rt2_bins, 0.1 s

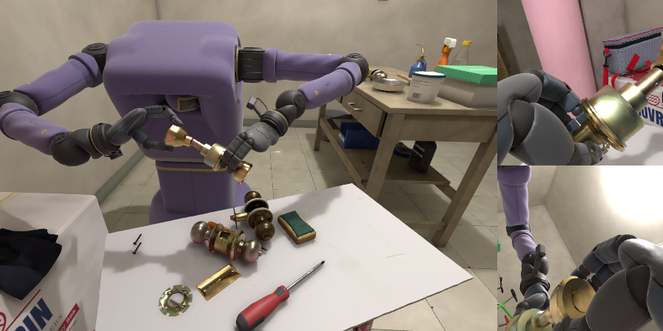R 593 95 256, 8 95 -31, -44 31 84, 39, tips 17 12 106, 26 66 106, 7 67 106. L 617 224 202, 19 -58 -80, -92 17 -35, 18, tips 18 -23 105, 26 -57 106, 7 -57 106. Camera 1088 278 461, -87 -3 -48, -4 100 1

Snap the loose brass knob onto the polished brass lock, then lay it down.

0 127 129 128 128 128 128 181 128 128 128 128 128 128 128 128 128 128 128 128 128 128 128 245 128 128 128 128 128 128 128 128 128
